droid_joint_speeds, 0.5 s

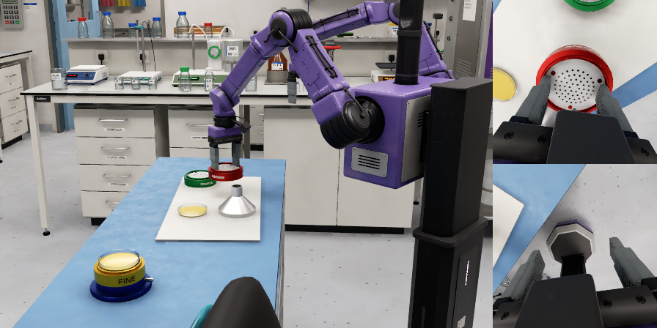R joints 158 0 20 89 17 -84 45, 509 -123 269, 0 0 -100, 0 -100 0, 94. L joints 147 0 1 102 13 -53 5, 512 240 107, 0 0 -100, -19 -98 0, 65. Torso joints 705. Camera -724 1392 606, 68 -68 -28, -71 -70 -1

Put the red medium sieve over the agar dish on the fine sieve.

[0.00, 0.00, 0.00, 0.00, 0.00, 0.00, 0.00, 0.00, 0.28, 0.37, -0.45, 0.29, -0.26, 0.10, -0.41, 0.24, 0.000]
